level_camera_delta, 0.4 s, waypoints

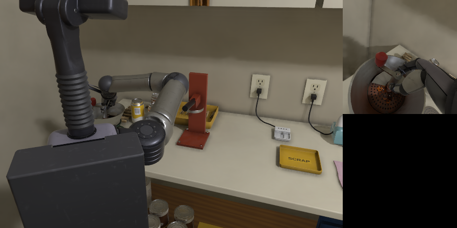R -310 527 1140, -39 92 11, 26 0 96, 26, tips 13 19 105, 20 57 106, 6 58 105, -9 34 55. Base. Camera 671, -1 44 90, 100 2 0

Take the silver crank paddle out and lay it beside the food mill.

R500500500500500500476t499507500i500492500m500492500r500500500
